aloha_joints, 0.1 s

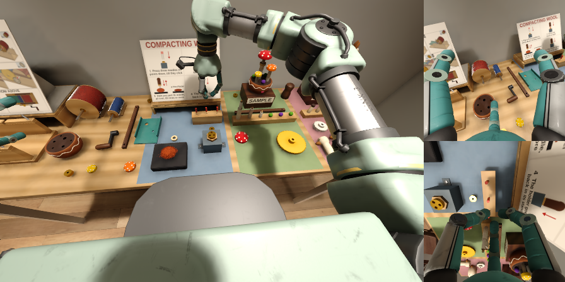R joints 101 10 -92 68 137 -114 126, 576 -32 147, 0 0 -100, 86 -51 0, 18, tips 0 -17 147, 14 8 147, -14 8 147. L joints 0 46 64 129 -124 99 -106, 384 480 271, 95 -24 -20, -16 -92 35, 142, tips 0 82 147, 71 -41 147, -71 -41 147. Torso joints 273. Base. Head -5 55. Camera 97 -4 498, 57 -5 -82, -9 -100 0
[-0.001, 0.798, 1.117, 2.256, -2.161, 1.726, -1.849, 1.00, 0.000, 0.082, 0.147, 0.071, -0.041, 0.147, -0.071, -0.041, 0.147, 1.756, 0.182, -1.614, 1.190, 2.397, -1.987, 2.198, 0.12, 0.000, -0.017, 0.147, 0.014, 0.008, 0.147, -0.014, 0.008, 0.147, 0.273, 0.000, 0.000, 0.000, -0.089, 0.956]

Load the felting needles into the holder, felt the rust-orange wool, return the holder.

[-0.001, 0.798, 1.117, 2.256, -2.161, 1.726, -1.849, 1.00, 0.000, 0.082, 0.147, 0.071, -0.041, 0.147, -0.071, -0.041, 0.147, 1.743, 0.188, -1.616, 1.219, 2.378, -1.969, 2.211, 0.13, 0.000, -0.018, 0.147, 0.015, 0.008, 0.147, -0.015, 0.008, 0.147, 0.273, 0.000, 0.000, 0.000, -0.089, 0.955]
